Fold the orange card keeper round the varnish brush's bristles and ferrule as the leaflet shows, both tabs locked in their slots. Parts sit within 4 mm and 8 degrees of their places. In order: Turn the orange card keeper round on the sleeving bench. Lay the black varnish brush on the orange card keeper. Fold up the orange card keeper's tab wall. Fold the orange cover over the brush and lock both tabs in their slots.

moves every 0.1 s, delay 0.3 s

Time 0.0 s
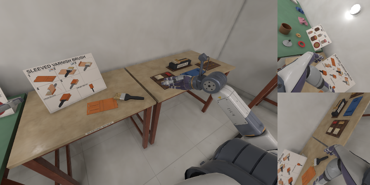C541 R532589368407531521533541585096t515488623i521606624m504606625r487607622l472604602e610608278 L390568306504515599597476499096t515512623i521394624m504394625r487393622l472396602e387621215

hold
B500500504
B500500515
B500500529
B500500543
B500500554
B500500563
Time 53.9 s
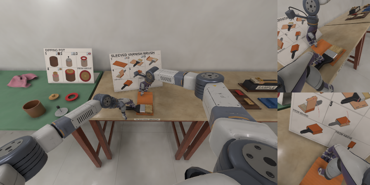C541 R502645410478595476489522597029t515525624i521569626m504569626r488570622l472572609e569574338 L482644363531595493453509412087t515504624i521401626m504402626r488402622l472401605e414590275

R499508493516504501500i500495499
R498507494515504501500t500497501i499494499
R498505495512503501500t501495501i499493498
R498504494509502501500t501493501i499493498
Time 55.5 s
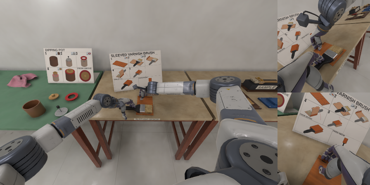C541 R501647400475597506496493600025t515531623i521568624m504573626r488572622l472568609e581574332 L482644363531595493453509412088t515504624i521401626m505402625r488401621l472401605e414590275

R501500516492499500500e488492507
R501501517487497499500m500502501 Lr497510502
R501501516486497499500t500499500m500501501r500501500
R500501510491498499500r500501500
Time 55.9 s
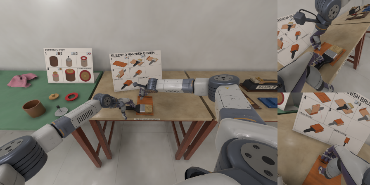C541 R501646402476597500495498600026t515527624i521569625m504568624r488570622l472571609e580573334 L482644363531595493453509412088t515504624i521401626m505401626r488401622l472401605e414590276

Lm500499500
hold
hold
L500502502500500500500
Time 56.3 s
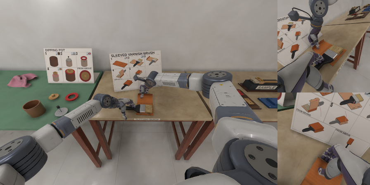C541 R501646406477596485492514599029t515525625i521569625m504569625r488570622l472572609e574571336 L482644362531595493453509412087t515504624i521401626m504402625r488401622l472401605e414590275

hold
Lr498508501
Lr499503500
Lr499501500
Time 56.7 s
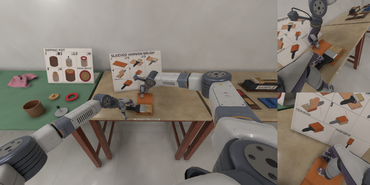C541 R501646406477596485492514599029t515525625i521569625m504569625r488570622l472572609e574571336 L482644362531595495453510412088t515504624i521401626m504402625r487403622l472401605e413591275

R500501501499500500500 L499504499497500500500r500500499
R501500504494498500500 L499511496493500501500r500500499
R501499506490497500500 L499517493490500501500r500499499
R500499506491498500500 L499518493491500502500r500500501
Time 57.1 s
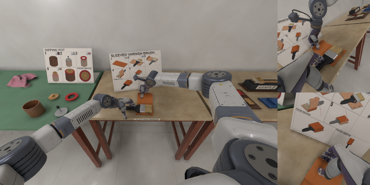C541 R501646405477596484492514599030t515524625i521569625m504569625r488570622l472572609e574571336 L482643363531595495453511412088t515504624i521401626m504402625r485406623l472401605e413590275

R500502505495499500500 Lr500502502
R500503504498499500500 L501518496493501501500m499503501
Lm499504501
Lm498505501r499505503
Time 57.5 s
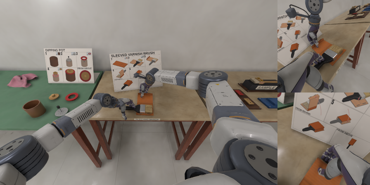C541 R502645407478594475489523597030t515524625i521569625m504569625r488570622l472572609e570572338 L482644362531595491454507412089t515504624i521401626m505399625r487400620l472401605e415590276

hold
Lm498506501
hold
Lm499506500
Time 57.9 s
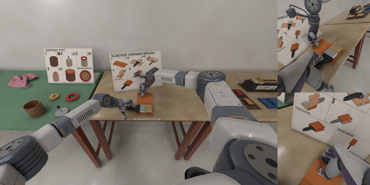C541 R502645407478594473488525596030t515524625i521569625m504569625r488570622l472572609e569572338 L482644362531595492454507411089t515504624i521401626m505399625r488400621l472401605e414590276

Lr499505503
Lm499506500
R504503500497498500500t500493500i500507500m500507500r500507500l500507500
R509505497492493501500
R512505493492492501500 Lr498506502
R509502488496495501500 Lm499502501
R505498482503499501500 Lm499501501
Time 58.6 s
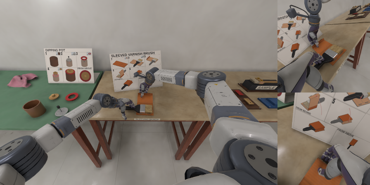C541 R502645407479594472487526596032t515523625i521570625m504571626r488571622l472573610e570572338 L482644362531595492454508411087t515504624i521401626m504404625r488400622l472401605e414590276

R503496477508502501500 Lm499500501r498506502
R503493471511503502500
R503492465512504502500 Lm500499501
R503488462511503502500i501500500e534489481
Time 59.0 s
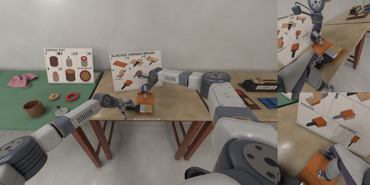C541 R506645401480592466480530593043t515518625i521576625m504576626r488577622l472578609e575572336 L482644362531595492454508411086t515504624i521401626m504404625r488401622l472401605e414590276

R503483464509502502500 Lm500498501
R503484465508502501500 Lm500497501
R503490463508503501500i500497500
R501500462510503501500 Lr498507501
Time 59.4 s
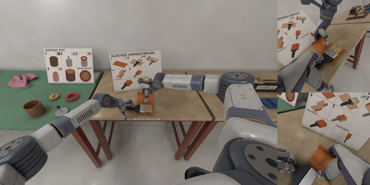C541 R507640388477596483484514598044t515518625i521577625m504576626r488577622l472578609e589568329 L482644362532595492454508411086t515504624i521401626m503404625r488401622l472401605e414590276

R500511465513504502500i500497500 Lm500496501
R498518472516504502500
R498520482517505503500i499500500m500498499 Lm501495501
R497519491518505503500
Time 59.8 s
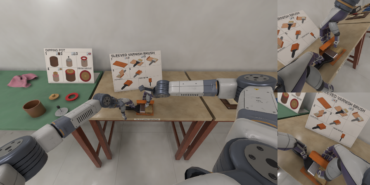C541 R507635373475597497488500599045t515517625i521577626m504578626r488577622l472578609e598567322 L482644362532595492454508411086t515504624i521401626m503404625r488400622l472401605e414590276

R496517499519505503500i500501500m500497499 Lr498508502
R497514505517504502500e486516508 Lm500495501
R499511510512503501500
R500508513507502501500
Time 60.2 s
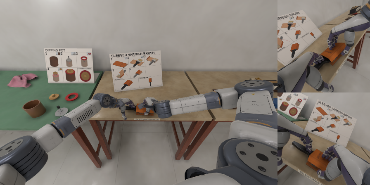C541 R507641365472593522495476597044t515517625i521576626m504577625r488577622l472578609e599573321 L482644362532594491454507411087t515504624i521401626m504403625r488400621l472401605e414591276

R501507512503501500500 Lm499496500r498509502
R501506511501501500500m501500501
R501505509 Lm499497500
R501505507 Lm499499500
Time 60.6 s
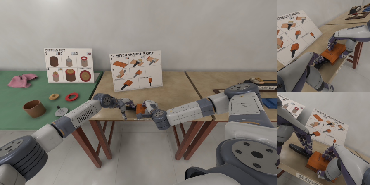C541 R506643367471587540500458591043t515517625i521576626m504575624r488577622l472578609e595577323 L482644362532595492454507411088t515504624i521401626m505401626r487400621l472401605e414591276

R501508506498500500500m500501501 Lr499510503
R500510505m499501501 Lm499500500
R500512504497500499500t499504499 Lm499501500
R500513503497499499500 Lm499502500
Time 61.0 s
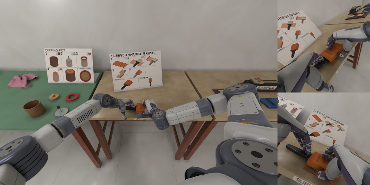C541 R506644369471586542501456590045t515516625i521576626m505575625r488577622l472578609e594578324 L482644362531595492454507412089t515504624i521401626m504399625r487400621l472401605e414591276

R500513504496499499500m499500501 Lr499511503
R500512503494499499500t499503500r500498500 Lm500503501r499512503
R500512503491498499500t499503500r500497500 Lr500512503
R500511502491498500500 Lm500503500r500513503
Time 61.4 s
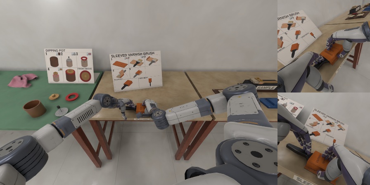C541 R506645370472587541500457590045t515516624i521576626m504577625r487579622l472578609e594578324 L482644363531595492454507411089t515504624i521401626m504399625r487399621l472401605e414591277

R500511502492498500500m499498501r500496500 Lm500504500
Rr500495500 Lr500513502
Rt500502500
Rm500497501r501494499
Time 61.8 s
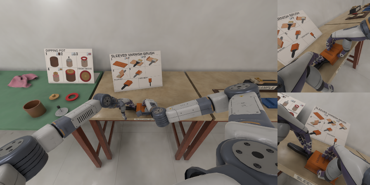C541 R506644369472589536498462593044t515518624i521576626m504578625r487579622l472578609e595577324 L482644363531595492454508411089t515504624i521401626m504400626r487400622l472401605e414591277

Lm500502500r499513502
Rt500501500m500496501r501493499
hold
Rr500494500
Rr500494500 Lr500513502
Rt501501500m500496501
R499511501t501495501i500506500m500502502r500500501l500506500 L501517496r500514503
R500503500t501486500i500513500m500510502r500505501l500513499 L501509496m500501501
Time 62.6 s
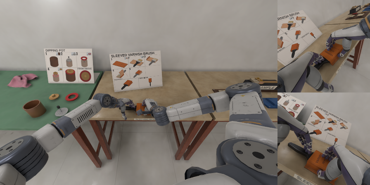C541 R506644369472590534497464593044t515518624i521576626m504577625r488577621l472578609e595576324 L482644363531595492454507411087t515504624i521401626m504402625r487400621l472401605e414591276

R500493499t500486500m500512502r500507501 L500500496
R502483499t500491499m500513500r500508500 L500491496
R505474496498500501500t500498500m500505499r500509499 L497482495m500499500
R515470490495500501500m500501498r500506499 L493474493r499503500e488483500
R524470486491500500500 L488470490r500491498
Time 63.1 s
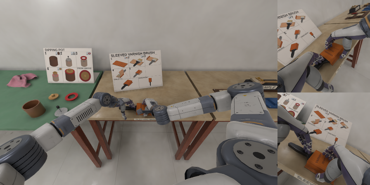C541 R506642367472591532497466594068t515505625i521588626m504587627r488583623l472591609e596575321 L482642361531595489453504412087t515504624i521401626m504403626r488405623l472401605e414589275

R531472484488500500500m500499499 L483470486r500489498
R533473483488500501500 L479470484r500490498
R530475483489500501500 L479473484r500495499
R526478485491500501500 L482476485
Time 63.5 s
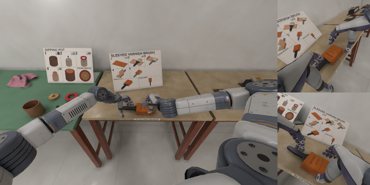C541 R513631363472593524498474597070t515504625i521589626m504590625r488590622l472591608e604569315 L478632357530594485453501412087t515504624i521401626m504402626r487408623l472401605e409584275

R521484489493500500500 L487482489
R515489493495500500500 L490487493
R509494497496499500500 L494494496
R504498499 L497498498
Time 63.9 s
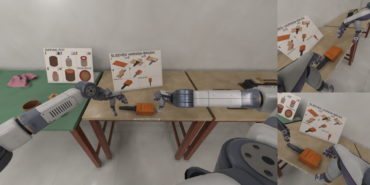C541 R524621356470595511498488599070t515504625i521589626m504589625r488590622l472591608e616561301 L471622351530594485453501412087t515504624i521401626m504402626r487401622l472401605e398579270

L499500500500500500500
hold
hold
hold
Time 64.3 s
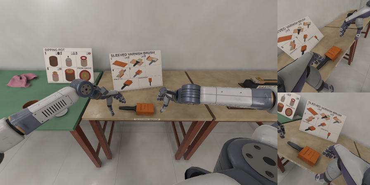C541 R528619354470595506497493600070t515504625i521589626m504589625r488590622l472591608e619560295 L468619350530594485453501412087t515504624i521401626m504402626r487401622l472401605e395577268

hold
hold
R500500499
R500499498
R500499498
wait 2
R500500500
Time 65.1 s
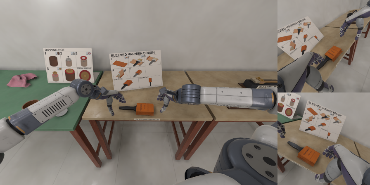C541 R528618354470595506497493600070t515504625i521589626m504589625r488590622l472591608e619560295 L468619350530594485453501412087t515504624i521401626m504402626r487401622l472401605e395577268

hold
hold
hold
hold
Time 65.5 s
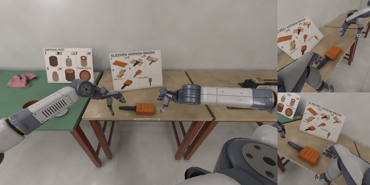C541 R528618354470595506497493600070t515504625i521589626m504589625r488590622l472591608e619559295 L468619350530594485453501412087t515504624i521401626m504402626r487401622l472401605e395577268

hold
hold
hold
hold
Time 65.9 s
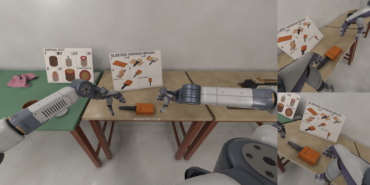C541 R528618354470595506497493600070t515504625i521589626m504589625r488590622l472591608e619559295 L468619350530594485453501412087t515504624i521401626m504402626r487401622l472401605e395577268

done
